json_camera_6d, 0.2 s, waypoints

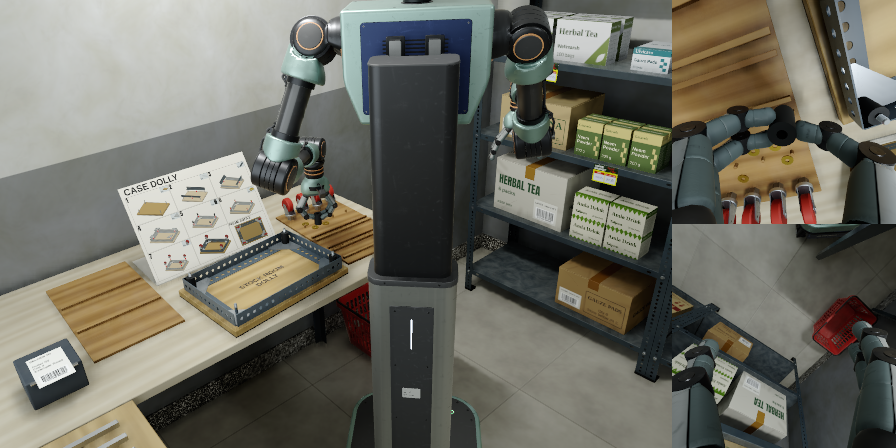R 578 -223 1825, 6 89 46, -99 -2 17, 126, tips 0 -75 146, 12 74 147, -12 74 147. L -58 -17 1794, 5 88 47, -96 18 -23, 15, tips 0 17 129, 12 -15 131, -12 -15 131. Base. Camera 895, -6 -89 -46
{"right": {"position": [0.578, -0.223, 1.825], "rotation": [-0.162, 0.460, -0.873, -0.985, -0.024, 0.171], "gripper": 0.126, "thumb": [0.000, -0.075, 0.146], "index": [0.012, 0.074, 0.147], "middle": [-0.012, 0.074, 0.147]}, "left": {"position": [-0.058, -0.017, 1.794], "rotation": [0.283, 0.435, -0.855, -0.958, 0.178, -0.226], "gripper": 0.015, "thumb": [0.000, 0.017, 0.129], "index": [0.012, -0.015, 0.131], "middle": [-0.012, -0.015, 0.131]}, "base": [0.000, 0.000, 0.000]}

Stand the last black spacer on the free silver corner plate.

{"right": {"position": [0.577, -0.223, 1.826], "rotation": [-0.162, 0.460, -0.873, -0.985, -0.023, 0.171], "gripper": 0.126, "thumb": [0.000, -0.075, 0.146], "index": [0.012, 0.074, 0.147], "middle": [-0.012, 0.074, 0.147]}, "left": {"position": [-0.049, -0.007, 1.743], "rotation": [0.258, 0.435, -0.863, -0.964, 0.174, -0.200], "gripper": 0.000, "thumb": [0.000, 0.014, 0.128], "index": [0.012, -0.013, 0.130], "middle": [-0.012, -0.013, 0.130]}, "base": [0.000, 0.000, 0.000]}
